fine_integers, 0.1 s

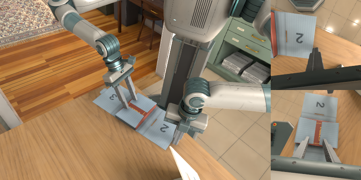R 516 -64 40, 4 43 -90, 100 -9 0, 49. L 573 176 27, 3 -2 -100, -19 98 -2, 0. Base. Camera 977 206 669, -61 -33 -72, -52 85 5
51637,-6372,4040,-20629,-18939,-4733,4950,57269,17554,2730,-2949,30990,-290,0,0,0,0

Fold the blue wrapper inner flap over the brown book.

51438,-6363,3072,-20648,-18973,-4603,4971,57286,18048,2240,1130,31308,-57,0,5,1,0
